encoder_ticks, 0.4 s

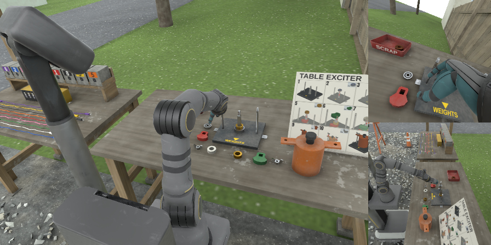R joints -17 6 -17 111 32 23 -2, 539 69 933, 11 42 -90, 97 -25 0, 29, tips 13 11 104, 13 68 105, 6 36 62. Torso joints 428. Base. Camera -334 -270 1532, 73 41 -54, 41 -90 -13
1856,2116,1855,3310,2417,2313,2028,29,13,11,104,13,68,105,6,36,62,428,0,0,2048

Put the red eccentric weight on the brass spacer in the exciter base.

1913,2209,1971,3311,2653,2293,1718,29,13,10,104,13,68,105,6,36,61,428,0,0,2048
